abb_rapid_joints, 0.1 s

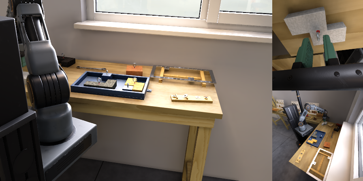R joints -59 29 89 0 62 42, 316 428 90, 0 0 -100, 29 -96 0, 24. Torso joints 385. Base. Camera -496 -576 497, 83 39 -41, 44 -90 4
MoveAbsJ [-59.2,29.2,89.0,-0.2,61.8,42.4], vmax, fine, tool0;
g_MoveTo 24.0;
Set_torso [385.4];
Set_base [0.0,0.0,0.0];

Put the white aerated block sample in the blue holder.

MoveAbsJ [-59.2,29.6,89.3,-0.2,61.1,42.4], vmax, fine, tool0;
